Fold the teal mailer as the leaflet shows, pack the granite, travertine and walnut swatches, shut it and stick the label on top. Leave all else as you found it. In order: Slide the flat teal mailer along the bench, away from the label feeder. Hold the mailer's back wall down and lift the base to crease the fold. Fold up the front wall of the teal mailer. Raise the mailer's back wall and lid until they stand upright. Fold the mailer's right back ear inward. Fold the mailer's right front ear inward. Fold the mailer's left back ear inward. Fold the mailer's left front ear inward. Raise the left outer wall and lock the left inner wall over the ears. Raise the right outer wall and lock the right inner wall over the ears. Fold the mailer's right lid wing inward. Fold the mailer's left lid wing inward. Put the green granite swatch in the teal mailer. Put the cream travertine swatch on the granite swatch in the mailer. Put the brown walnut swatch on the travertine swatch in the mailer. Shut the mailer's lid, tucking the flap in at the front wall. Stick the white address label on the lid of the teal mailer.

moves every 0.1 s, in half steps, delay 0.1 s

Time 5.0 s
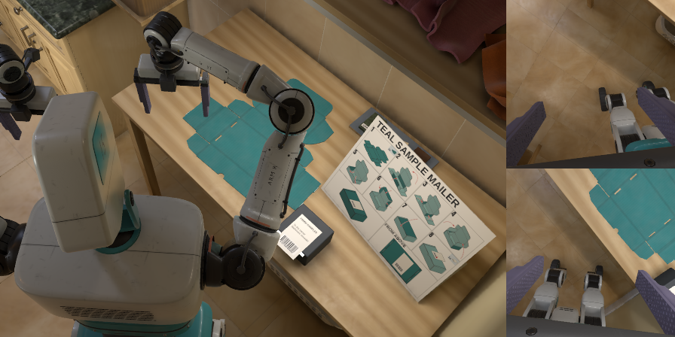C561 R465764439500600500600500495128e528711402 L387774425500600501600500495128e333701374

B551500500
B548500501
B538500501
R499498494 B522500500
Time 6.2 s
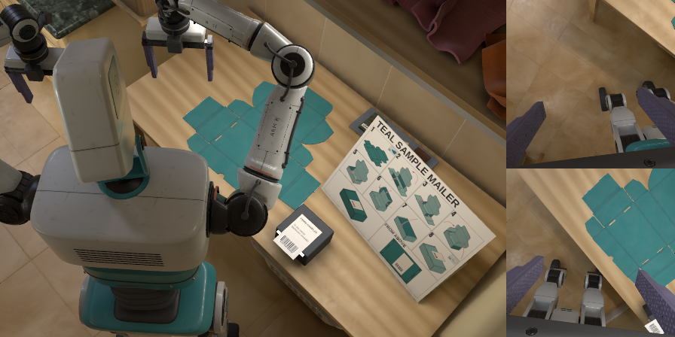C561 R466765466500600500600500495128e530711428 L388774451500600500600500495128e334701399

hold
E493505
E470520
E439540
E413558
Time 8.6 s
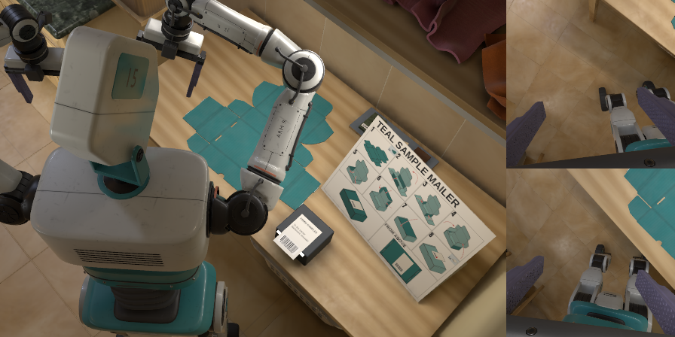C561 R449767458464592485592533478128e538720430 L388774451500600500600500495128e334701399

R427454468461530554500e542550499
R431436476454536559500e545556496
R441418487446540561500e546560494
R458402505438542562500e549566489
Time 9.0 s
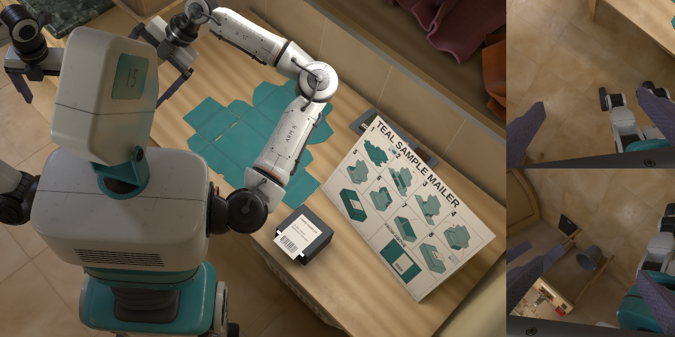C561 R434755451426562474564553444128e547732429 L388774451500600500600500495128e334701399

R479392526431546562500e551568482
R502392547424548560500e549566476
R528396569416548560500e552568467
R554410592410550560500
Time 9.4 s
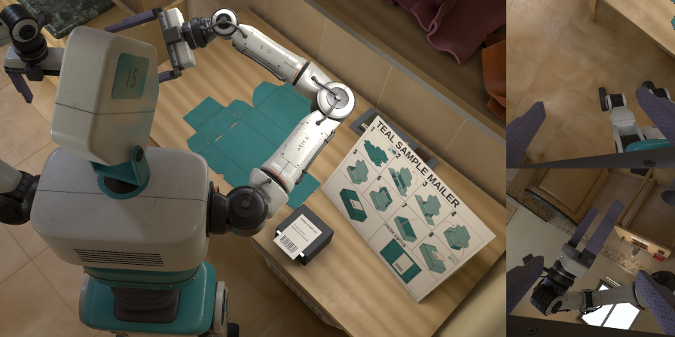C561 R430735457403517483522535409128e555742426 L388774452500600500600500495128e334701399

R581434609405550557500
R603466621402548556500
R621502625400548555500
R632540620399546553500
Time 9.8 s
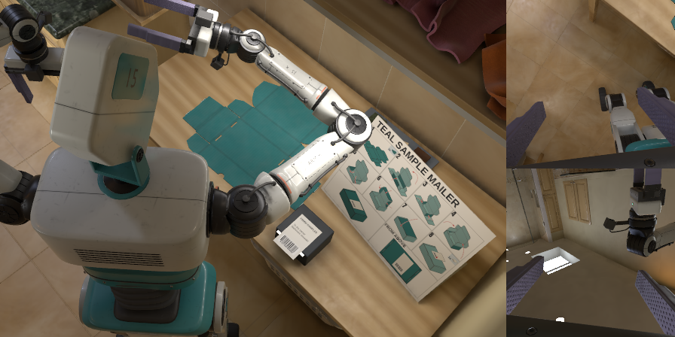C561 R446721479406477524485466407128e566755417 L388774451500600500600500495128e334701399

R640578605399546551500
R642614583399546546500
R640642557401546544500e531522432
R632662525401548540500e527518433
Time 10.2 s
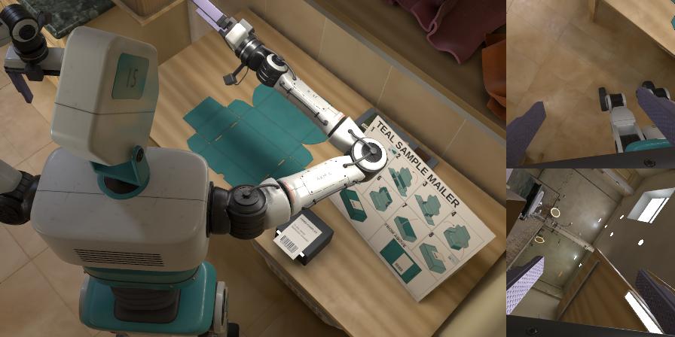C561 R480741504435488575489404475128e576763399 L388774452500600500600500495128e334701399

R621678491404546535500e523508434
R608682457407546530500e523498434
R597676428411546524500e519490440
R584666400416544518500e514484445
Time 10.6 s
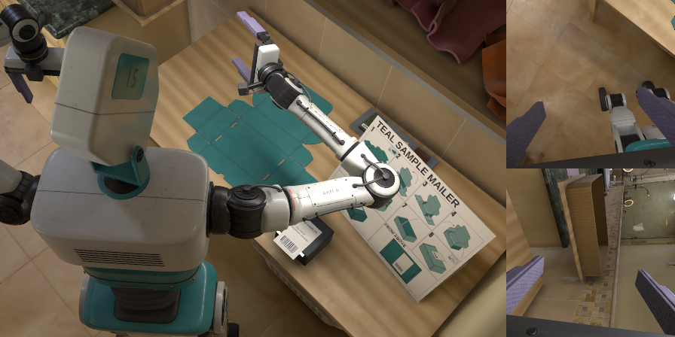C561 R503774501459529586513408537128e580764387 L388774451500600500600500495128e334701399

R573650380418542513500e512484450
R564632364423538508500e509480455
R555610357430536503500
R547588355435534500500
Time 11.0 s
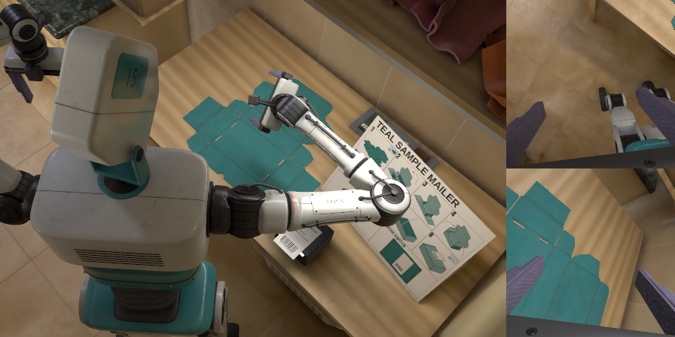C561 R521810472480577560543452576128e584758373 L388774451500600500600500495128e334701399

R541568359440530496500
R536550367446524494500
R529534380453520492500
R525522394460518492500
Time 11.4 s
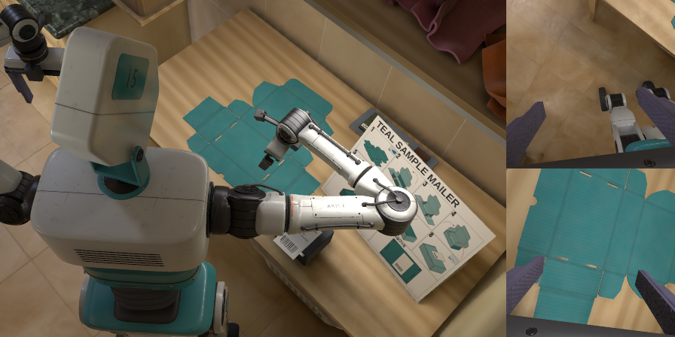C561 R529823445491595530558481579128e584754368 L388774451500600500600500495128e334701399

R520514412467514494500
R516508430473510494500
R511504448479508494500e499492498
R507500468488504495500e499494498
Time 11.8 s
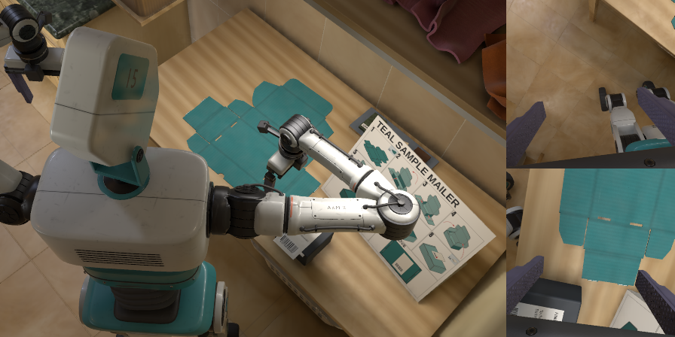C561 R533826425498600506566497575128e584751365 L388774451500600500600500495128e334701399

R502500487495502497500e500498500
Re499502503
hold
R501500502
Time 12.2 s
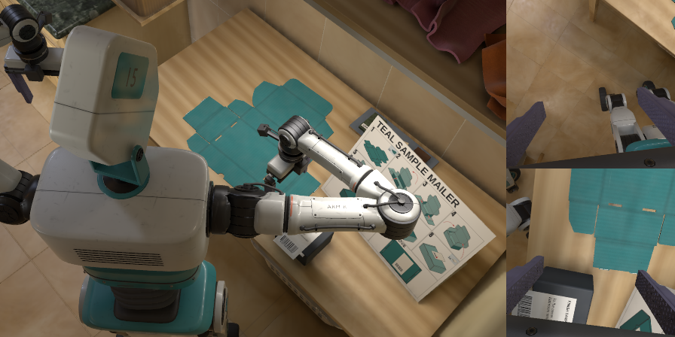C561 R534826421500600500568500573128e584750365 L388774451500600500600500495128e334701399

hold
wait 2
L496500501
L484500503502500499500
L471502507504500499500
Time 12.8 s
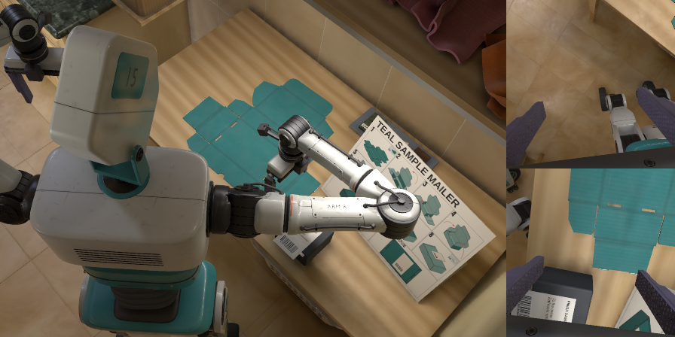C561 R534826421500600500568500573128e584750365 L388774452500600500600500495128e334701399

L456504508504500501500e476518476
L442506508504502501500e471522469
L433510508506504498500e463530463
L427516506506504498500e456540461
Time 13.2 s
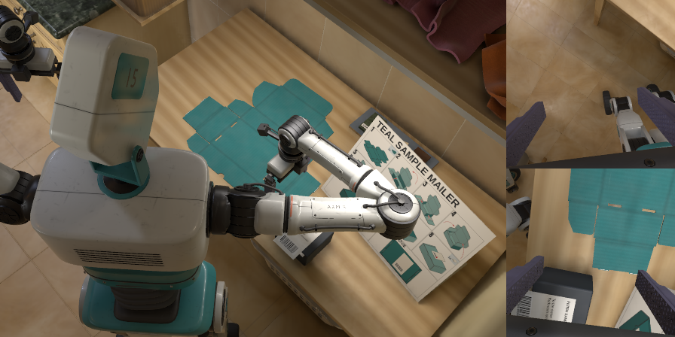C561 R534826421500600500568500573128e584750365 L378775453500600503600500494128e328705395

L421526502506506498500e454552462
L422536499506508498500e454562460
L429546495506512498500e455574464
L439558494503518497500e459582469
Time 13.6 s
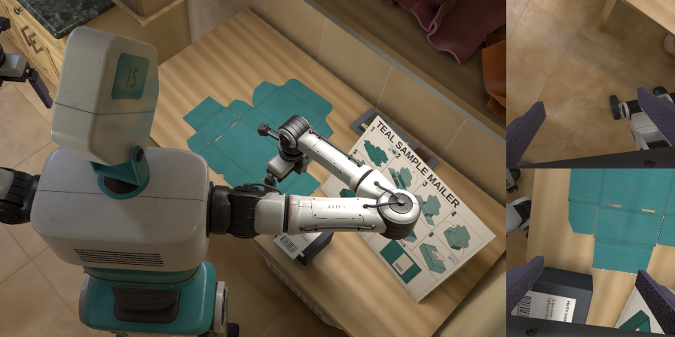C561 R534826421500600500568500573128e584750365 L360781454504600508599497488128e316721384

L454570494503522495500e466588477
L471580494501528496500e470598486
L492584496503534495500e479608498
L515588502502538493500e489606512
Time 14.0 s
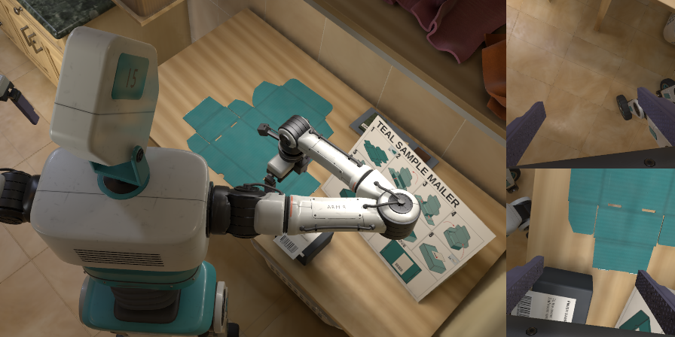C561 R534826421500600500568500573128e584750365 L352797452510599509595493469128e309743381

L538586507503544495500e498604528
L556582510505550496500e509606535
L575570518510556497500e519600548
L588564518510558499500e528590556
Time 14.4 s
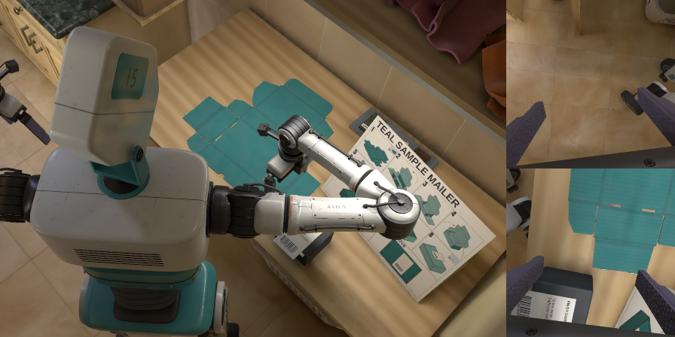C561 R534826421500600500568500573128e584750365 L359813454517598507581490442128e310760386

L598548524513560500500e538578566
L601536522513560502500e543564570
L603526520516558503500e547552569
L598516517518556505500e550540566
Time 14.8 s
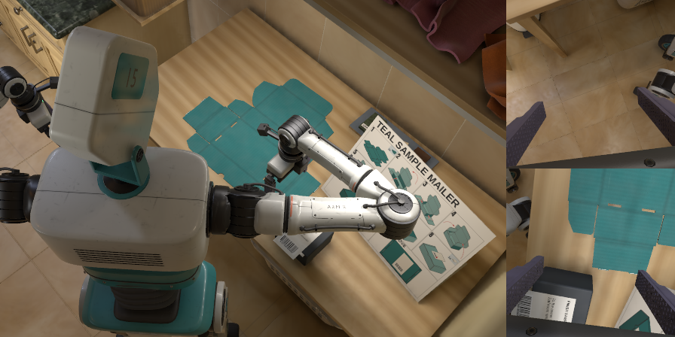C561 R534826421500600500568500573128e584750365 L382825459520598507542498409128e320781404

L593508517518552505500e548530560
L584504513517546507500e548520558
L574500510515542508500e543512551
L563496507514536506500e536508541
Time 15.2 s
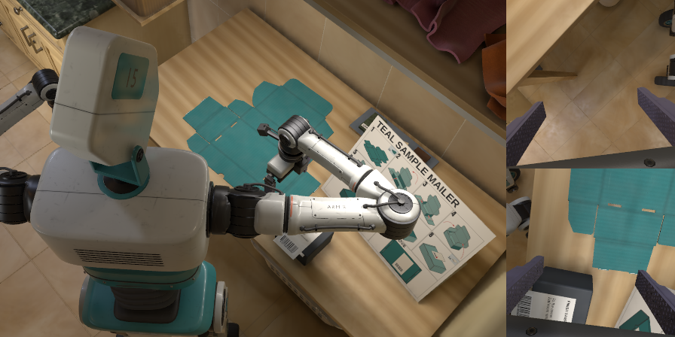C561 R534826421500600500568500573128e584750365 L400827462519598512509510401128e328785414

L550494505512528505500e529504531
L537496503509522503500
L522496504507514502500
L511498501
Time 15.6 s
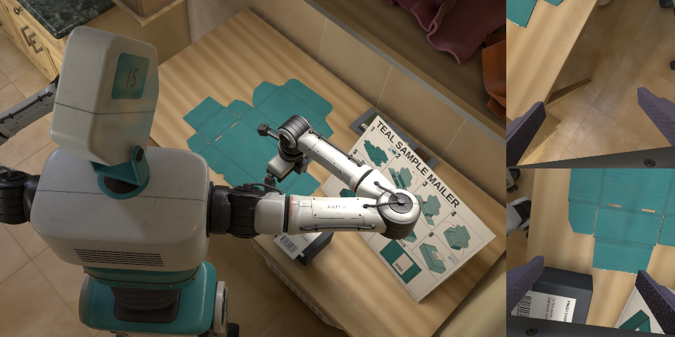C561 R534826421500600500568500573128e584750365 L412826464517597517484520403128e336786422

hold
hold
hold
R516526510 L498500501500500500500
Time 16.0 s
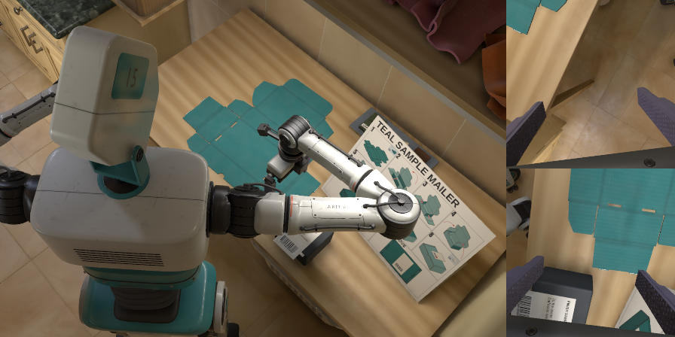C561 R534826421500600500568500573128e584750365 L413826464517597518483521404128e337786423

R531554518
R536564520 L500502500
R536562522
R536562522
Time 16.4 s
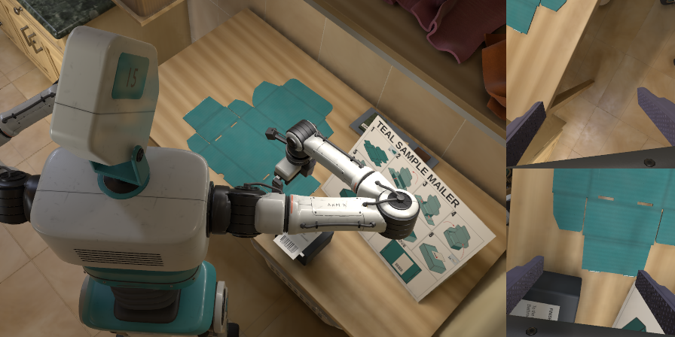C561 R541837425500600500568500573128e584751366 L413826464517597518483521404128e336786423

R536562520
R536562520
R531558519
R521536512
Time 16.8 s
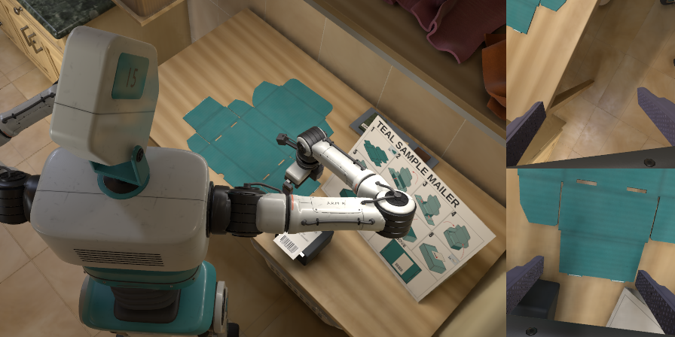C561 R549852430500600500568500573128e584758369 L412826464517597518483521404128e336786423

hold
hold
hold
R501508502
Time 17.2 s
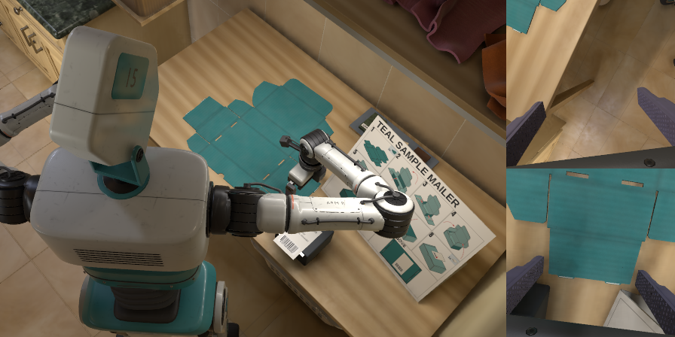C561 R550854430500600500568500573128e584758369 L412826464517597518483521404128e336786423

R499516504501498502500
R499516503
R501512502500500500500
R500510500
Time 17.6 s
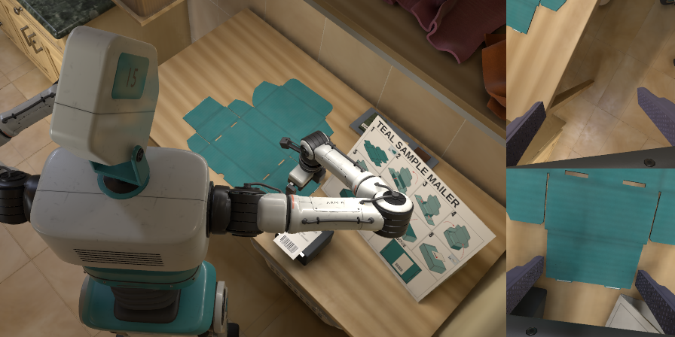C561 R550857431500600500567500574128e584760370 L412826464517597518483521404128e336786423

R500508500
hold
hold
R499502498500500500497
R499500498
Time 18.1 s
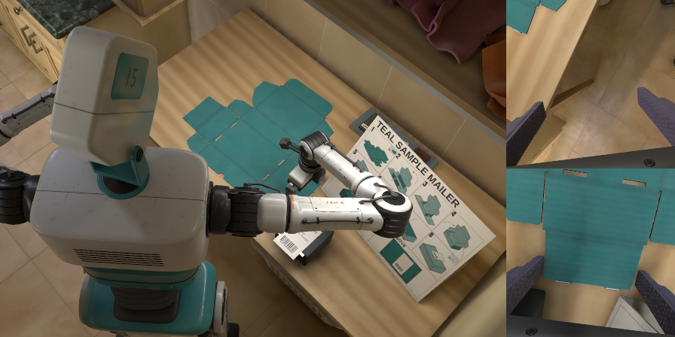C561 R550857431500600500567500574128e583760370 L412826464517597518483521404128e336786423

hold
R500498500500500500497 L500498500
hold
R497500503
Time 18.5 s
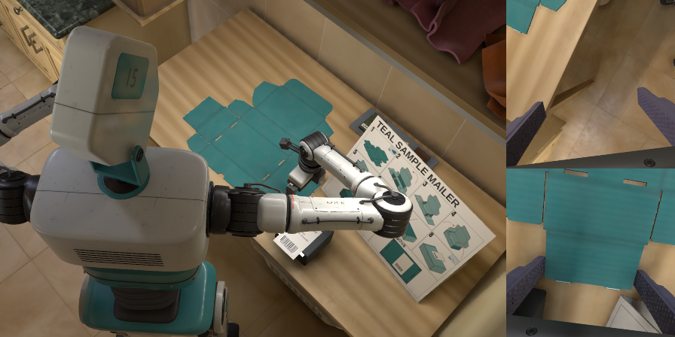C561 R550857431500600500567500574124e583760370 L412826464517597518483521404128e336786423

R490500514500496500500
R479498528500490500500
R466498546500482500500e487560533
R457500558500478500500
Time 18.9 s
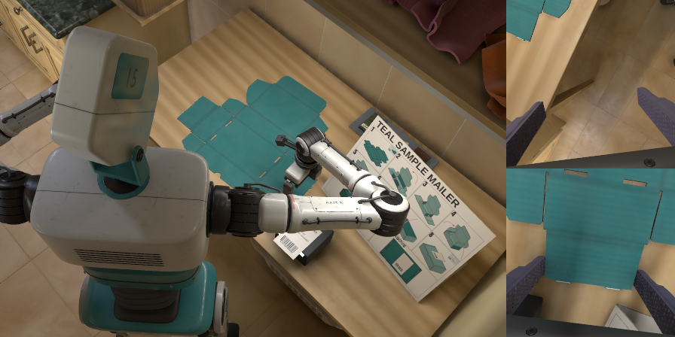C561 R546857437500600500562500579124e582768374 L412826464517597518483521404128e336786423

R452500561500476500500
R452498566502476499500
R453500563500476500500
R452500561500476500500
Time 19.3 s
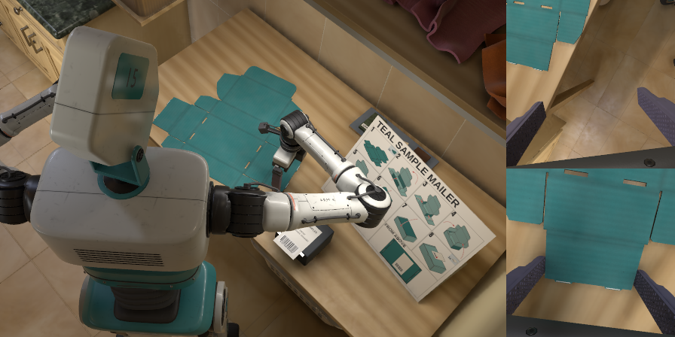C561 R535857450500600499547501589124e575781387 L412826464517597518483521404128e336786423

R452500561502476499500
R453500563502478499500
R453500563502478499500
R454500561501478502500
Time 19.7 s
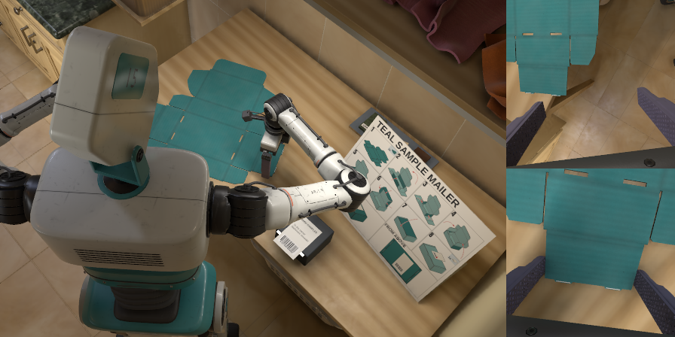C561 R526857462500600500533500595124e569787398 L412826464517597518483521404128e336786423

R463500549501482502500
R473500536502486499500
R487498519
hold
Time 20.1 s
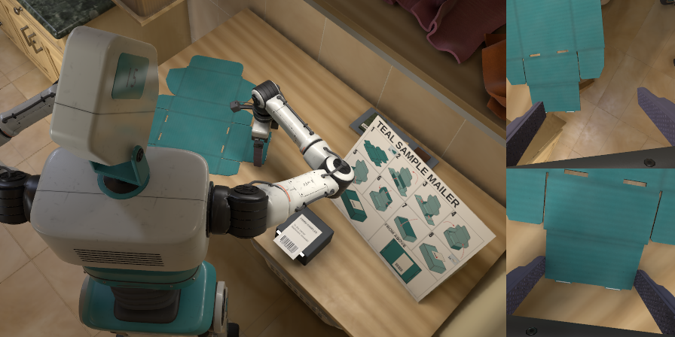C561 R519857471500600500520500598124e560790408 L412826464517597518483521404128e336786423

hold
hold
hold
R500500500500500500504 L512508498498500501460
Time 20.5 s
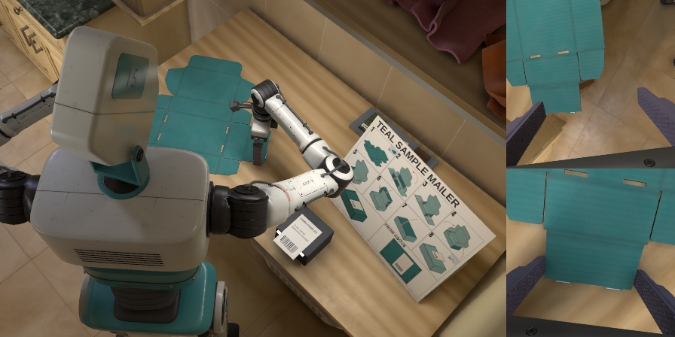C561 R519857471500600500520500598124e560790409 L412826464517597518483521404128e336786423

L522514497499500503460
L526518496499500504460
R498498501 L526518496497500503460
R495484504500504500500 L526516496497500503475
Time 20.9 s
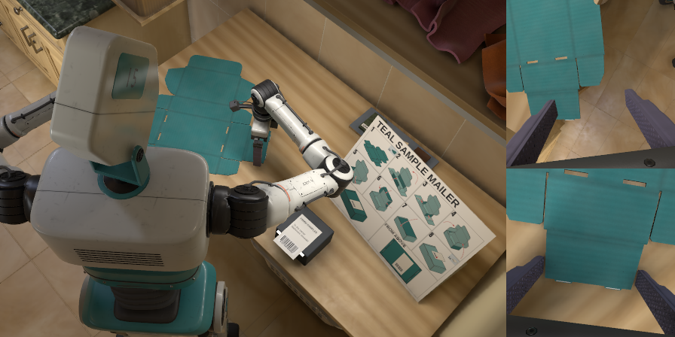C561 R519857472500600500520500598128e560790409 L417829463515597516483519403087e340788425

R490472507501512502500 L526516496
R480476517501522502500 L526516496499502503500
R470486526503532501500 L526518496497502503500
R466492532502536499500 L525518498
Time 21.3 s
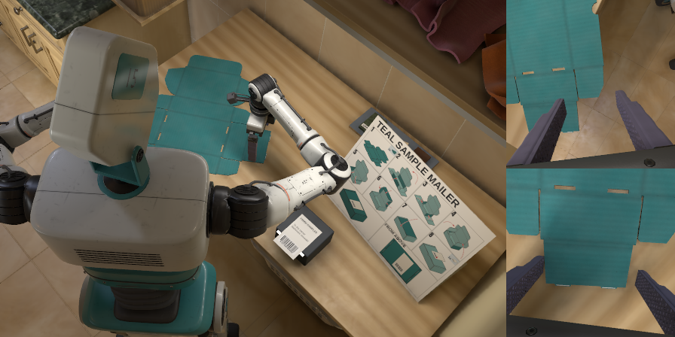C561 R514852475499600501535499594128e557790412 L423833462513598514482516403069e347791429

R466494532500536500500 L526516496499500503500
R465494530501536502500 L526516496499500503500
R465494530503536501500 L527516498497500503500
R465492530503536501500 L526518496497500503500
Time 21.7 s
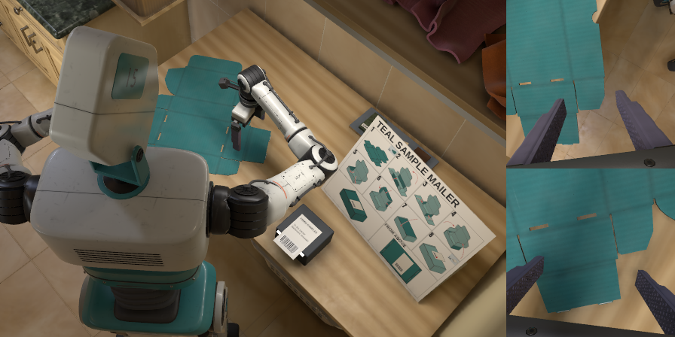C561 R507851482499600502559499580128e549792418 L429837462511599512481514403069e353793431

R465492530503536501500 L526516496499500503500
R466492532503538501500 L526516496499500503500
R466494532502536499500 L526516496499500503500
R467494529502536499500 L526518496497500503500
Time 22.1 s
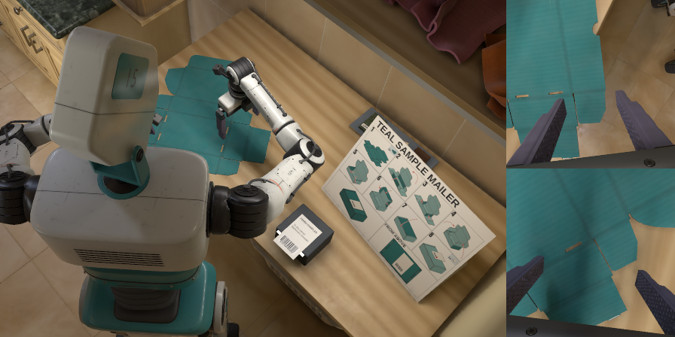C561 R499849488499600503579499561128e541792424 L435841461509599511481512403069e360795433

R467494529503536501500 L524518497497500503500
R467496529503536501500 L524516497499500503500
R465502530501536502500 L526516496499502503500
R466506532503536501500 L526518496499502503500
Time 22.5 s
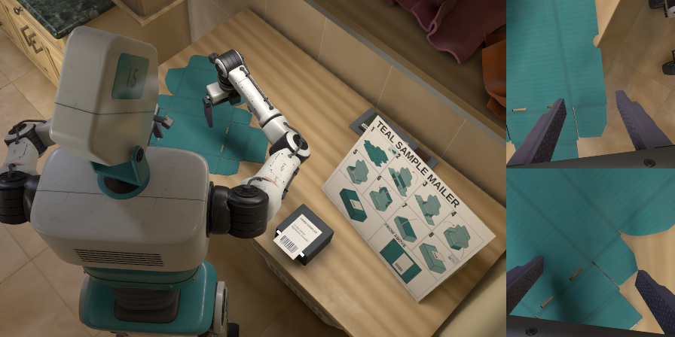C561 R492848494499600504593499536128e532792429 L440844460506599509480510402069e366796434

R466510532503536501500 L527518498499500503500
R465512530503536501500 L526516496497500503500
R465512530503536501500 L526516496497500503500
R467512529503536501500 L526516496499500503500
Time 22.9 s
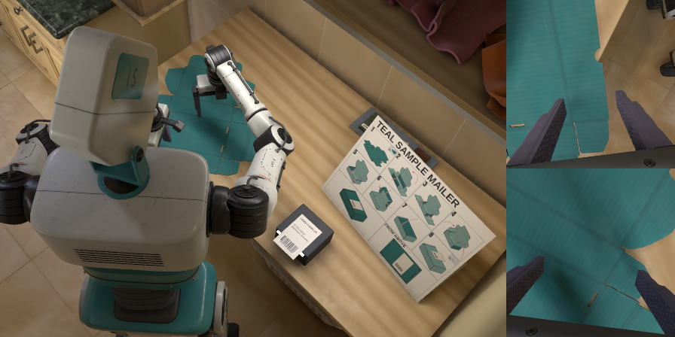C561 R484851501500600505600500509128e521791432 L446848460504600507480508402069e373797435

R467510529503536501500 L526516496499500503500
R468510531503536501500 L526516496499500503500
R467510529503532501500 L524516497499500503500
R480508517502520499500 L514510498
